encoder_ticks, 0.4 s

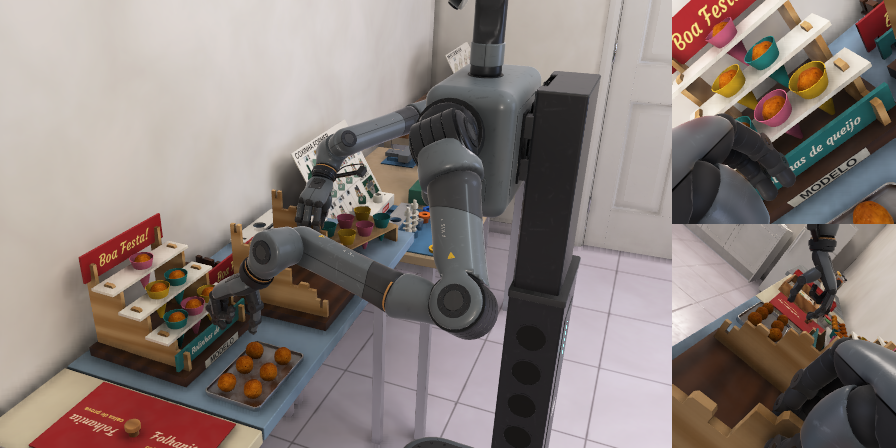R joints 40 58 -59 116 98 -44 -49, 451 -33 129, 0 22 -98, -7 97 22, 3, tips 17 38 122, 24 57 124, 6 58 123, -14 58 121. L joints -29 41 3 131 27 -60 19, 410 378 112, -1 0 -100, -100 -3 1, 46, tips 16 -15 124, 26 -78 125, 6 -78 124, -13 -40 67. Torso joints 742. Base. Camera -256 1287 837, 40 -81 -42, -90 -44 -1
2507,2709,1377,3363,3162,1544,1493,3,17,38,122,24,57,124,6,58,123,-14,58,121,1716,2510,2080,3534,2360,1363,2269,46,16,-15,124,26,-78,125,6,-78,124,-13,-40,67,742,0,0,2048

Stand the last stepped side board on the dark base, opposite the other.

2498,2702,1375,3350,3164,1547,1475,0,18,47,119,24,51,122,6,56,122,-14,57,121,1715,2510,2080,3534,2360,1364,2269,46,16,-15,124,26,-78,125,6,-78,124,-13,-40,67,742,0,0,2048
